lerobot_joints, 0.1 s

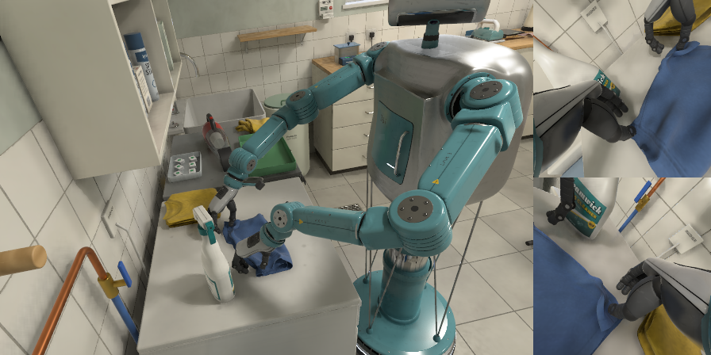R joints 74 1 -93 36 70 -32 16, 654 -19 883, 5 3 -100, 88 46 6, 31, tips 15 24 124, 21 70 125, 4 69 125. L joints 66 37 -84 82 43 -45 55, 581 173 885, -1 -12 -99, -99 13 -1, 30, tips 15 -24 125, 21 -70 126, 4 -70 125. Torso joints 373. Base. Camera 578 795 1555, -8 -84 -53, -98 16 -10
{"right_j1.pos": 73.7, "right_j2.pos": 1.4, "right_j3.pos": -92.6, "right_j4.pos": 35.5, "right_j5.pos": 69.7, "right_j6.pos": -31.5, "right_j7.pos": 15.6, "right_grip.pos": 32, "right_thumb_x.pos": 15.2, "right_thumb_y.pos": 23.9, "right_thumb_z.pos": 124.2, "right_index_x.pos": 20.8, "right_index_y.pos": 69.7, "right_index_z.pos": 125.3, "right_middle_x.pos": 4.4, "right_middle_y.pos": 69.3, "right_middle_z.pos": 125.0, "left_j1.pos": 66.2, "left_j2.pos": 36.9, "left_j3.pos": -84.0, "left_j4.pos": 82.0, "left_j5.pos": 42.8, "left_j6.pos": -45.3, "left_j7.pos": 54.9, "left_grip.pos": 32, "left_thumb_x.pos": 15.0, "left_thumb_y.pos": -24.4, "left_thumb_z.pos": 124.6, "left_index_x.pos": 20.9, "left_index_y.pos": -69.5, "left_index_z.pos": 125.5, "left_middle_x.pos": 4.4, "left_middle_y.pos": -69.8, "left_middle_z.pos": 125.3, "t1.pos": 373.4, "forward.pos": 0.0, "left.pos": 0.0, "turn_left.pos": 0.0}

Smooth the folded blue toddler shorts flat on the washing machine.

{"right_j1.pos": 73.7, "right_j2.pos": 2.5, "right_j3.pos": -93.6, "right_j4.pos": 37.7, "right_j5.pos": 65.8, "right_j6.pos": -29.5, "right_j7.pos": 20.9, "right_grip.pos": 32, "right_thumb_x.pos": 15.2, "right_thumb_y.pos": 24.0, "right_thumb_z.pos": 124.2, "right_index_x.pos": 20.9, "right_index_y.pos": 69.7, "right_index_z.pos": 125.3, "right_middle_x.pos": 4.5, "right_middle_y.pos": 69.6, "right_middle_z.pos": 125.3, "left_j1.pos": 64.9, "left_j2.pos": 37.6, "left_j3.pos": -83.3, "left_j4.pos": 83.7, "left_j5.pos": 37.3, "left_j6.pos": -44.3, "left_j7.pos": 58.1, "left_grip.pos": 32, "left_thumb_x.pos": 15.1, "left_thumb_y.pos": -24.5, "left_thumb_z.pos": 124.6, "left_index_x.pos": 20.8, "left_index_y.pos": -70.3, "left_index_z.pos": 125.6, "left_middle_x.pos": 4.4, "left_middle_y.pos": -70.7, "left_middle_z.pos": 125.2, "t1.pos": 373.4, "forward.pos": 0.0, "left.pos": 0.0, "turn_left.pos": 0.0}
